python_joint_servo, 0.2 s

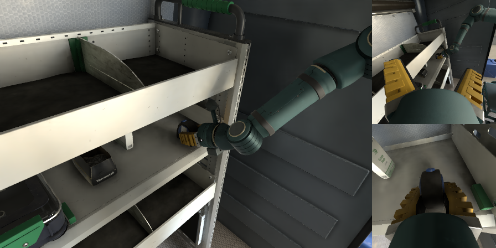R joints 21 58 30 105 18 -50 125, 712 -130 843, 90 0 -43, 0 -100 0, 29. L joints 48 10 6 105 64 91 27, 459 356 1139, 45 -89 -7, -82 -38 -42, 87. Torso joints 30. Camera 322 317 1261, 57 -62 -54, -71 -70 5
right.servo_j([0.372, 1.018, 0.522, 1.824, 0.322, -0.878, 2.175])
right.gripper.move(0.029)
left.servo_j([0.831, 0.182, 0.100, 1.836, 1.115, 1.593, 0.477])
left.gripper.move(0.087)
torso.move(0.030)

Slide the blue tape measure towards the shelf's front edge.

right.servo_j([0.372, 1.021, 0.522, 1.822, 0.321, -0.878, 2.175])
right.gripper.move(0.020)
